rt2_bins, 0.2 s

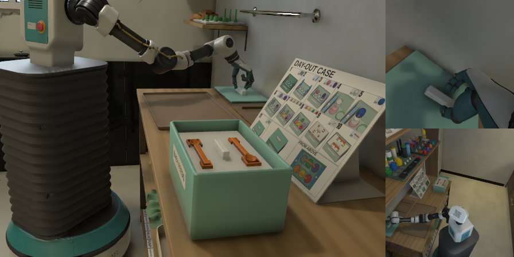R 589 -578 835, 0 0 -100, 68 -73 0, 36, tips 15 22 124, 24 73 126, 6 72 126, -10 40 66, -21 39 59. Base. Camera -916 -1198 1186, 81 47 -34, 52 -85 4

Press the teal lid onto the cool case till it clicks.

0 128 128 119 128 128 128 159 128 128 128 128 128 128 128 128 128 128 128 128 128 128 128 128 128 128
